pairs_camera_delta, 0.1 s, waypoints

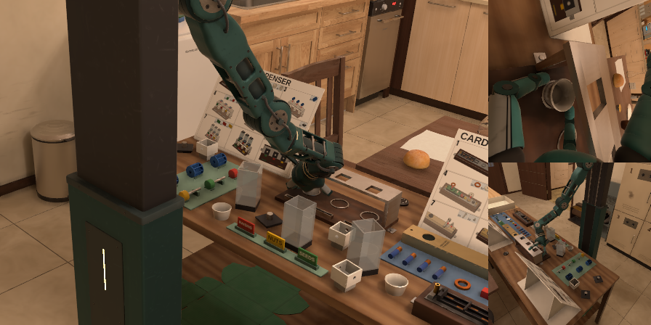R 204 53 1844, 20 19 96, 93 -34 -13, 120, tips 0 -45 152, 100 58 134, -39 23 153. Base. Camera 883, 6 -90 -43

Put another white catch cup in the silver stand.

position x=+0 y=-1 z=+0 rotation rx=-0.5 ry=-0.3 rz=+0.7 grip=-2 thumb thumb_x=+0 thumb_y=+3 thumb_z=+0 index index_x=-1 index_y=+0 index_z=+1 middle middle_x=+1 middle_y=+0 middle_z=+0 | base forward=+1 left=+0 turn_left=+0.1
